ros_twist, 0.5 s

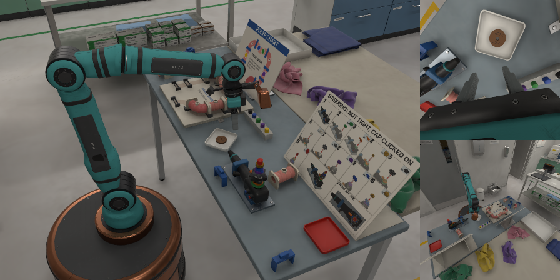R 451 -283 959, -2 -14 -99, 65 75 -12, 53. Base. Camera -420 -1108 1848, 52 58 -63, 74 -67 0

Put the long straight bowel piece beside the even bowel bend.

twist: {linear: {x: -0.021, y: -0.241, z: -0.012}, angular: {x: -0.16, y: 0.00, z: 0.50}}
gripper: {position: 0.053}
cmd_vel: {linear: {x: 0.000, y: 0.000}, angular: {z: 0.000}}
